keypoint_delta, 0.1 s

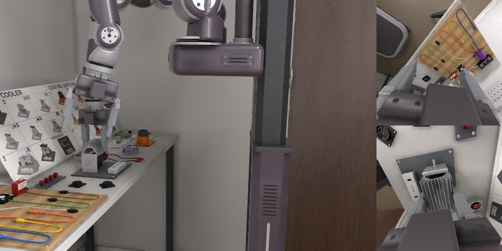R -311 311 1255, -1 100 0, -98 0 19, 55. L -242 180 902, -24 97 -7, -91 -25 -34, 94. Base. Camera 1159, 0 19 98, 100 -1 0

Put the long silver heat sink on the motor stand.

R500505498491500502510500498 L500500500500500500500500500 B500500500
